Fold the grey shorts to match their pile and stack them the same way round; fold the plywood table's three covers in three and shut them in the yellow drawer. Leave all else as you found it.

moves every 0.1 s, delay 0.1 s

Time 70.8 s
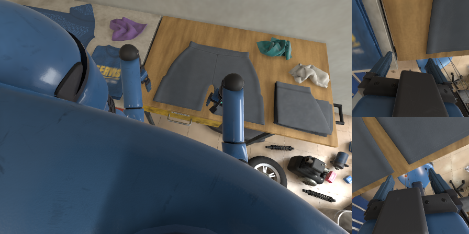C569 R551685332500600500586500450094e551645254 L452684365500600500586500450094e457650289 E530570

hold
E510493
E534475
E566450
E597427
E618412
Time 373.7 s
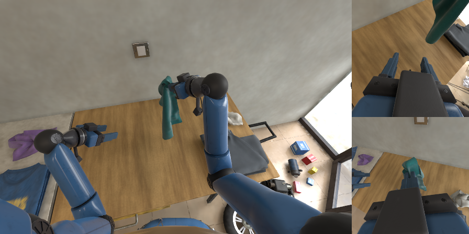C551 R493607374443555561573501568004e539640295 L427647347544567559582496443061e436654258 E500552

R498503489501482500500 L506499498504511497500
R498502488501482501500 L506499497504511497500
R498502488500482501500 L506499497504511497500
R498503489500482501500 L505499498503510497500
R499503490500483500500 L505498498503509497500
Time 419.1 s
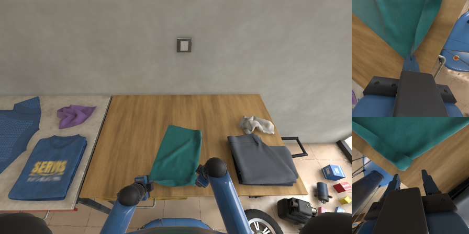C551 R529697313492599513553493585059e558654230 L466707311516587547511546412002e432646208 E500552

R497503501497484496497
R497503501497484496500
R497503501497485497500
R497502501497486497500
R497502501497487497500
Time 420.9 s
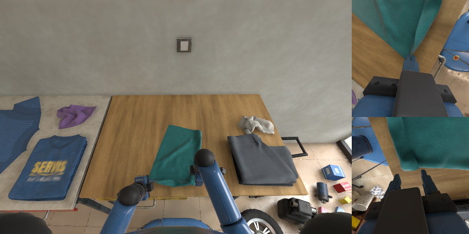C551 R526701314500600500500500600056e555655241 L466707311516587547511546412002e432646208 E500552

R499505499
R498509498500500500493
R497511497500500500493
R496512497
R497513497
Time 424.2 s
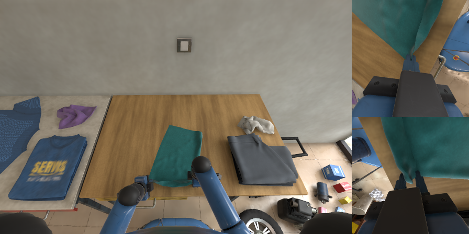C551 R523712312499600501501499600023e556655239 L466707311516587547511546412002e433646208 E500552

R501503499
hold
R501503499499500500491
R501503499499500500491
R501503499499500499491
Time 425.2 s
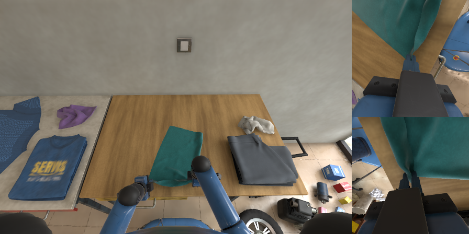C551 R523712313500600500501500600007e556655239 L466707311516587547511546412002e433646208 E500552

hold
R501503499
hold
R501503499499500499490
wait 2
L501500500
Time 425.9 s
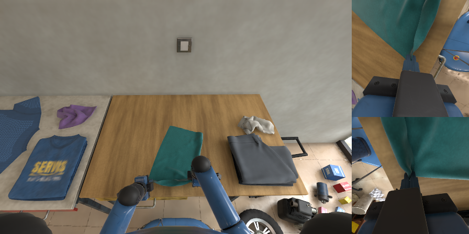C551 R523712313500600501501499600005e556655239 L466707311516587547511546412002e433646208 E500552

hold
hold
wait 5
R501500500500500500500 L500498502
R502496501501500501500 L500496504
R502489504503501501500 L501492506
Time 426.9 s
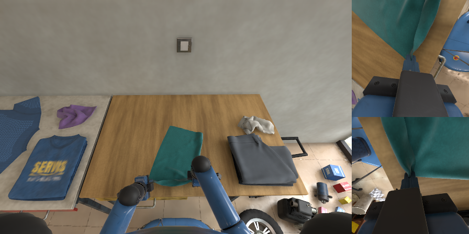C551 R523712313500600501501499600004e556655239 L466706311516587547511546412002e433646208 E500552

R502483507504501502500 L501489508
R502480509505501503500 L501486511500500501500
R503478511505502503500 L501485512
R503477512505502502500 L501484513
R503476512506501502500 L500483514
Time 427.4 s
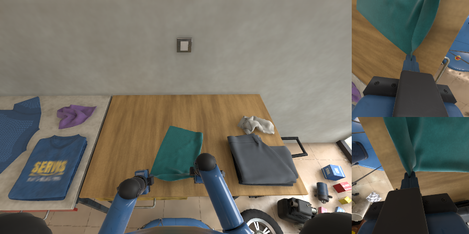C551 R525702317495599509503491600004e555655238 L467699317515587547511546412002e435649214 E500552

R503477513507501503500 L500482515
R503477515507502504500 L501481515501500499500
R502475517507502504500 L501478518502499498500
R502474519507502504500 L501476520502499498500
R502473522508503504500 L501475522502499498500
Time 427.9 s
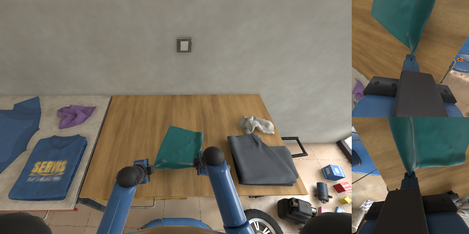C551 R526688326489597522507478597004e554655240 L467688326517586549513547413002e439652222 E500552

R502472524509503504500 L501473524502499498500
R502471525509502505500 L501471525503499497500
R501470526510502505500 L501470525504499497500
R501470527510503504500 L501470526504499497500
R501470528509503504500 L501469527503499496500
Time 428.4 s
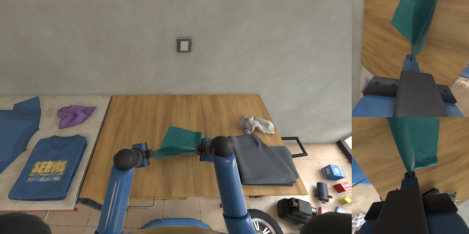C551 R527674338483591537514465593004e552655246 L467674338520582553517551415002e442654234 E500552

R501471528508502504500 L500470527503498497500
R501471528507502504500 L500471528503498497500
R501472527506502503500 L501472527503499498500
R501473526505502503500 L501472526502499498500
R501472526505501502500 L500472527502499498500
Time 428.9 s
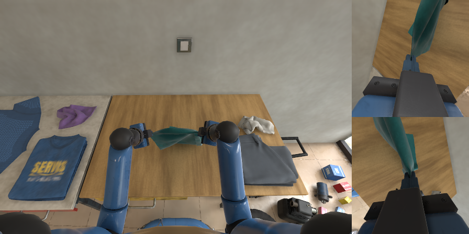C551 R527657353478583551521453586004e550654259 L468657353523578558522554419002e446655253 E500552

R501472528504501502500 L500472528
R501471530504501502500 L500471530502500499500
R501470532504501501500 L500470532502499498500
R501469534503501501500 L500469534
R500468535503501502500 L500469534501499499500
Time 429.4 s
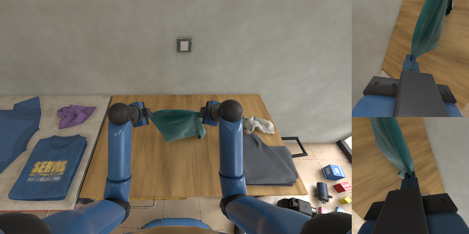C551 R528640372476578558524447581004e548648282 L468639372525575561525556421002e448648280 E500552

R500468534503501502500 L500469534502499499500
R501469533503501501500 L500469534
R500470532503501501500 L500470533502500499500
R500472531503501501500 L500472530
R500475528503501501500 L499474528501499499500
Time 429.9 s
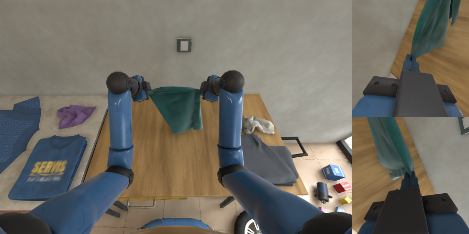C551 R528624389475575561527445579004e548638299 L468624389526574563526557422002e449639298 E500552

R500477525503501501500 L499477525501499499500
R500480521 L500481521
R500484517502500501500 L500484517
R501488512 L500488512502499499500
R501492507 L500493507
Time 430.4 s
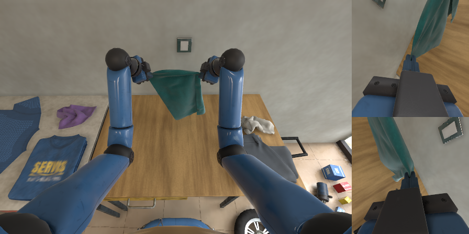C551 R528612403474572564528442577004e547627311 L468612403526573564528557423002e449627311 E500552

L500496503501500500500
R500498500
hold
hold
hold
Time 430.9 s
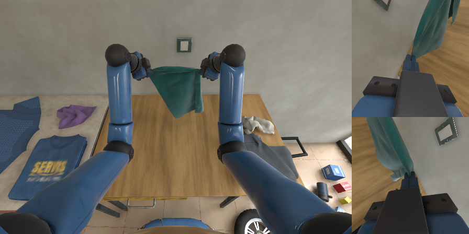C551 R528611405474572564528442576004e547627312 L468611405526572564528558424002e449626312 E500552

hold
hold
hold
hold
hold
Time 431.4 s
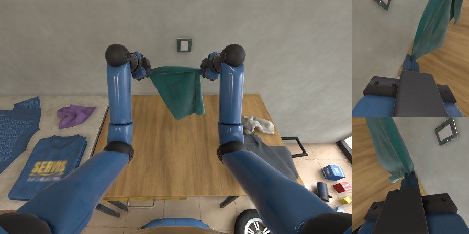C551 R528611404474572564528442576004e547627312 L468611405526572564528558424002e449626312 E500552

hold
hold
hold
hold
hold
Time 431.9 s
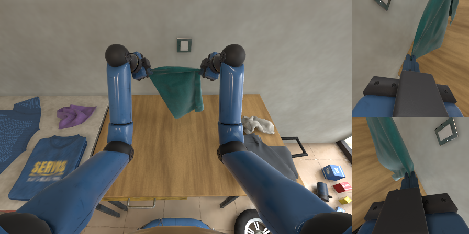C551 R528611404474572564528442576004e547627312 L468611405526572564528558424002e449626312 E500552

hold
hold
hold
hold
hold
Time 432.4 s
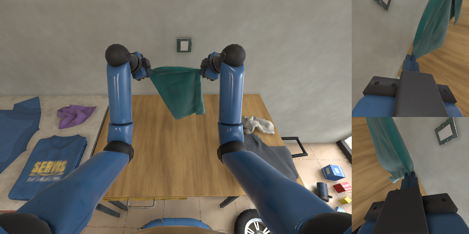C551 R528611404474572564528442576004e547627312 L468611405526572564528558424002e449626312 E500552

hold
hold
hold
hold
hold
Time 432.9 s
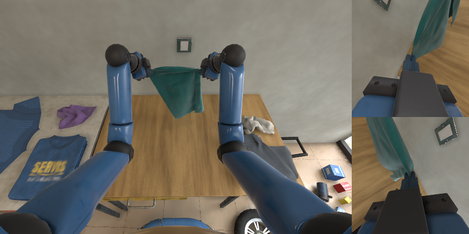C551 R528611404474572564528442576004e547627312 L468611405526572564528558424002e449626312 E500552

hold
hold
hold
hold
hold
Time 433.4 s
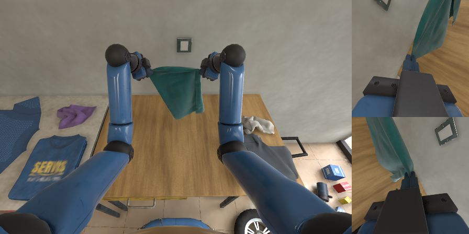C551 R528611404474572564528442576004e547627312 L468611405526572564528558424002e449626312 E500552

hold
hold
hold
hold
hold
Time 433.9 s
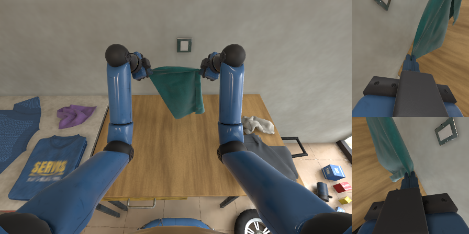C551 R528611404474572564528442576004e547627312 L468611405526572564528558424002e449626312 E500552

hold
hold
hold
hold
R500480500 L499480499
R500459500 L499458499
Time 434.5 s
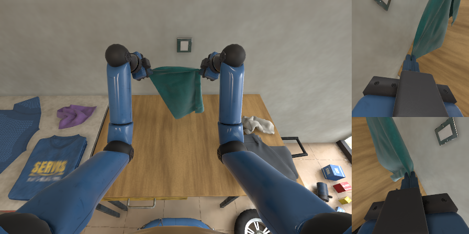C551 R528611404474572564528442576004e547627312 L468611405526572564528558424002e449626312 E500552

R500440499 L500440500
R500433499 L500434500
R500456499 L500456499
R500494499 L500494499
R500549500 L500549500
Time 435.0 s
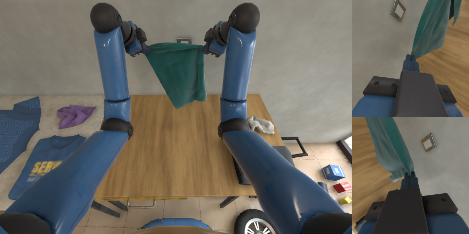C551 R528583404474572564528442576004e546609325 L468583404526572564528558424002e450609325 E500552

R500593501 L500593501
R500544501 L500544501
R501447500 L499447500
R501415498 L499415497
R500453496 L500454496
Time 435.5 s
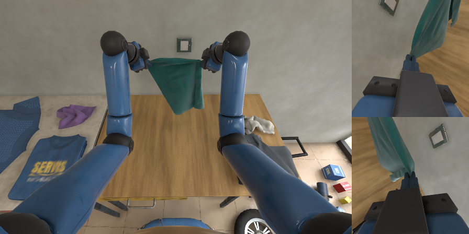C551 R528590405474571565528441576004e546611323 L468590405527571565528559424002e450611323 E500552

R500512498 L500512499
R500571501 L500571502
R500585502 L500585502
R500507501 L500507501
R500428499 L499428499
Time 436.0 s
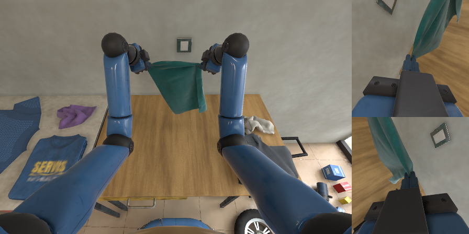C551 R528606405474572564528442576004e547624314 L468606405527572564528558424002e449624314 E500552

R501435497 L499435496
R500482497 L500482497
R500522499 L500523499
R500546501 L500547501
R500557502 L500556502
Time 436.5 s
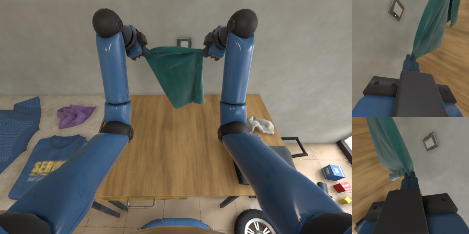C551 R528590405474572564528442576004e546614323 L468590405526572564528558424002e450614322 E500552

R501553501 L500552501
R501531499 L500532499
hold
R500499498
L499499499
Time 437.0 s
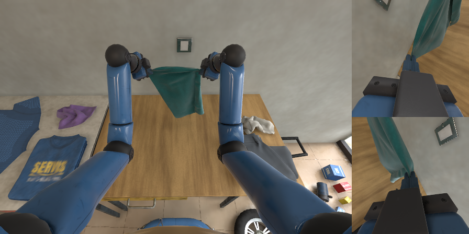C551 R528611405474572564528442576004e547627312 L468611405527572564528558424002e449627312 E500552

R500500500
hold
hold
hold
hold
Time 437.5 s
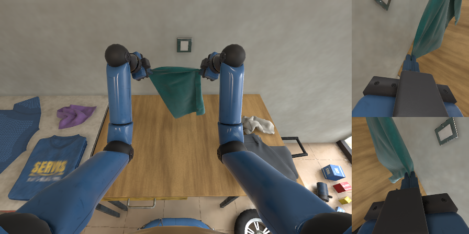C551 R528611404474572564528442576004e547627312 L468611404526572564528558424002e449626312 E500552

hold
hold
hold
hold
hold
